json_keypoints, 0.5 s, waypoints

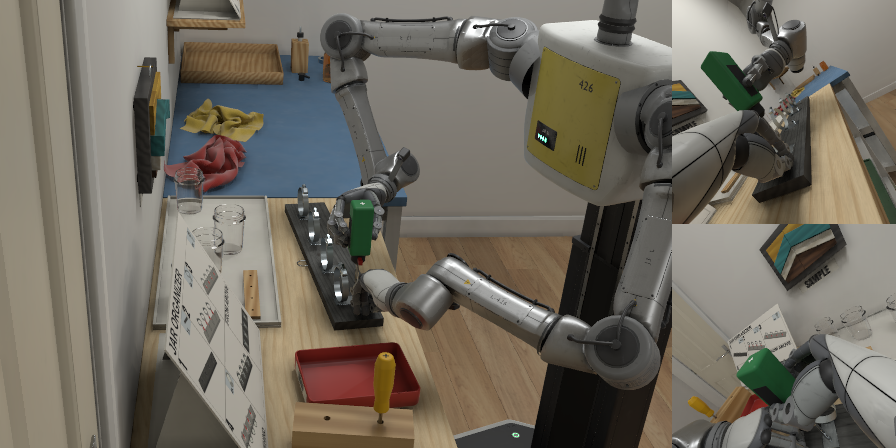R 475 -146 174, 32 90 -31, 94 -33 -1, 36, tips 14 23 134, 24 75 136, 6 76 136, -12 77 131. L 471 -82 32, 3 -47 -88, -5 88 -47, 0, tips 19 -54 132, 24 -62 136, 6 -49 131, -11 -55 131. Camera 1207 1177 968, -41 -79 -46, -90 43 6
{"right": {"points": [436.9, -253.6, 211.4, 448.2, -136.5, 174.4, 501.2, -155.3, 174.1], "thumb": [14.1, 23.2, 133.8], "index": [24.5, 75.3, 135.5], "middle": [5.7, 76.0, 135.7], "ring": [-12.0, 76.7, 131.1]}, "left": {"points": [467.5, -26.1, 138.3, 470.5, -73.3, 27.6, 471.5, -91.0, 37.0], "thumb": [19.3, -54.1, 132.0], "index": [24.1, -61.9, 136.3], "middle": [5.6, -49.0, 131.3], "ring": [-11.4, -55.1, 131.2]}}

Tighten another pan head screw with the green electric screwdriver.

{"right": {"points": [434.0, -260.4, 230.4, 454.2, -146.2, 193.2, 492.7, -160.5, 193.0], "thumb": [17.0, 52.9, 124.9], "index": [23.7, 59.1, 131.5], "middle": [5.8, 65.2, 131.9], "ring": [-11.4, 72.0, 130.0]}, "left": {"points": [467.1, -26.2, 133.4, 469.6, -72.8, 22.4, 470.6, -90.7, 31.8], "thumb": [21.2, -75.4, 120.3], "index": [21.4, -42.3, 128.0], "middle": [5.6, -46.7, 131.1]}}
